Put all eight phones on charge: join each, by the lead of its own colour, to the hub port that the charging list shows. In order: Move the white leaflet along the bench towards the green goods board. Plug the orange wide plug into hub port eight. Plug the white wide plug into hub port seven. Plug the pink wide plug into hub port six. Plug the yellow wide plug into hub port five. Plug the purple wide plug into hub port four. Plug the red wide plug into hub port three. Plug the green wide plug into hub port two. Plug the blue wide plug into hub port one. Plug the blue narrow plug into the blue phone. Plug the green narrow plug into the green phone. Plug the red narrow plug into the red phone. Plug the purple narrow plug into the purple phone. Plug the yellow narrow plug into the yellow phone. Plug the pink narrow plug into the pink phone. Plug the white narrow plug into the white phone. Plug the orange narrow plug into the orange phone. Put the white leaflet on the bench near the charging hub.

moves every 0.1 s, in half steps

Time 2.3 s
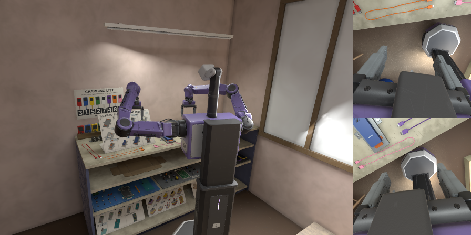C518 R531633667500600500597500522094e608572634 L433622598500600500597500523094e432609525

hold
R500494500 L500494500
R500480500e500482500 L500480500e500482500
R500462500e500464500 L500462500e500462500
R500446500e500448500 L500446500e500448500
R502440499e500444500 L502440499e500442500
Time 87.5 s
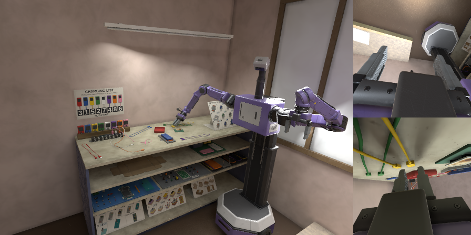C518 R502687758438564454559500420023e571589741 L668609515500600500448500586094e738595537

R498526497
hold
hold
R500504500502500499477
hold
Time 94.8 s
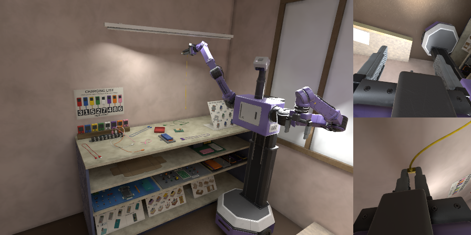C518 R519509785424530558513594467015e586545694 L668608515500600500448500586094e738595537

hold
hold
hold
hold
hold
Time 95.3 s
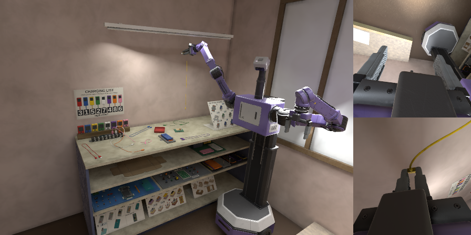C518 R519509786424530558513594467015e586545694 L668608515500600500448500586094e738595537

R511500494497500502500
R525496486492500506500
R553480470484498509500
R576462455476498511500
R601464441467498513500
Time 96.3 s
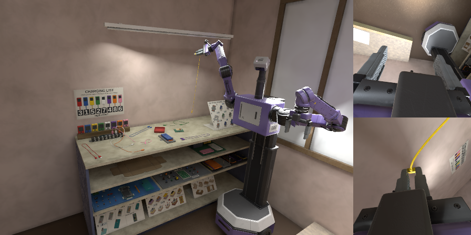C518 R552511767417535544499577436015e602541675 L668609515500600500448500585094e738595537

R573588454472500506500
R550556470480500503500
R525526486489500498500
hold
hold
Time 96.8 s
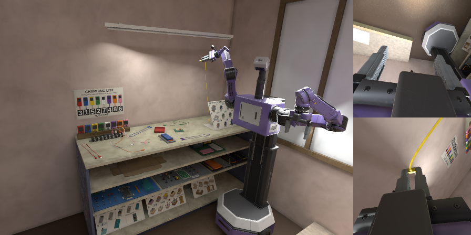C518 R562523760416538539497567426015e608543666 L668609515500600500448500586094e738595537

hold
hold
hold
Re488502501
Re469508506
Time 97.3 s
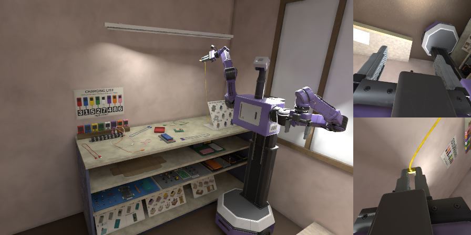C518 R562523760416539539497567426015e608543666 L668609515500600500448500585094e738595537

Re450512510
Re447514513
hold
hold
hold
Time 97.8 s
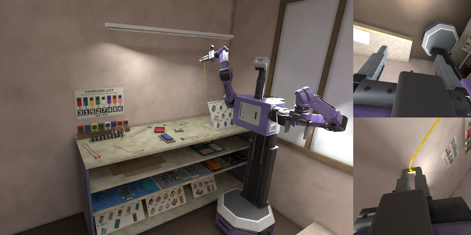C518 R562523760416539539497567426015e599545667 L668609515500600500448500586094e738595537

hold
B503500500
B509500500
B517500500
B526500500
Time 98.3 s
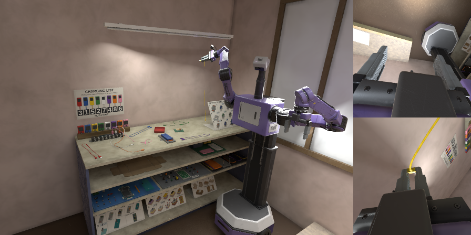C518 R560523759416538539497567426015e597545666 L666608513500600500448500585094e735595535

B535500499
B543500499
B550500499
B557500499
B563500499
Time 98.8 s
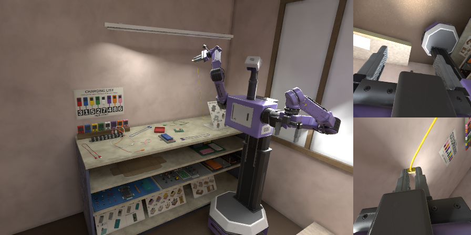C518 R544523749416539539497567426015e578545654 L649608503500600500448500586094e715595523

B567500499
B571500499
B574500499
B576500499
B576500499
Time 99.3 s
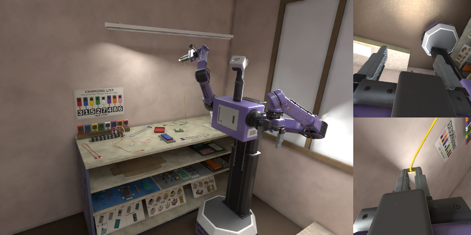C518 R510523729416539539496567426015e547545636 L615608483500600500449500586094e684595505

R500500500 B576500499
B574500499
B572500499
B569500499
B565500499
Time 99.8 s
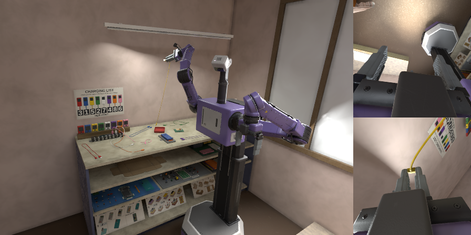C518 R481523712417539539496567426015e515545617 L585609465500600500449500586094e652595485

B559500499
B552500499
B545500499
B538500499
B530500499
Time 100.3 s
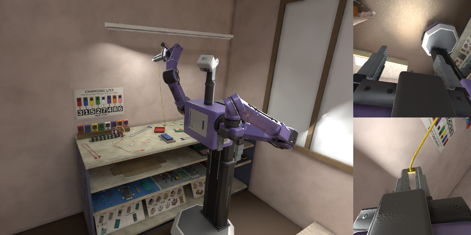C518 R456523697417539540496567426015e493545604 L560609450500600500449500586094e629595472

B522500500
B513500500
hold
hold
hold
